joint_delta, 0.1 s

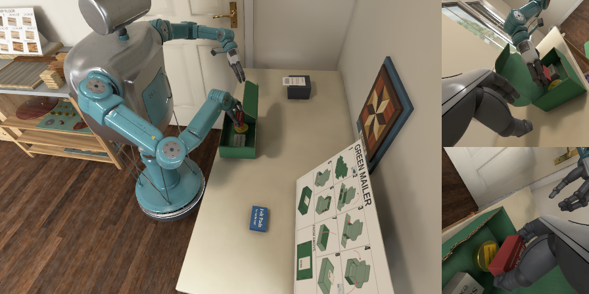R joints 68 19 -72 100 57 -58 -30, 492 50 832, 37 3 -93, -10 100 0, 69, tips 16 4 124, 21 88 126, 4 88 125. L joints 20 68 -13 123 95 -43 -42, 466 237 918, 34 -25 -91, -37 85 -37, 46, tips 15 -16 125, 21 -78 125, 4 -78 126. Torso joints 239. Base. Camera 665 -751 1561, -22 63 -74, 97 23 -10

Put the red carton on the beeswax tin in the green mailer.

R475495488466486535476485t501527498i499483499m500490499 L499500500500500500500501t500500500i500500501m500500500 B500500500
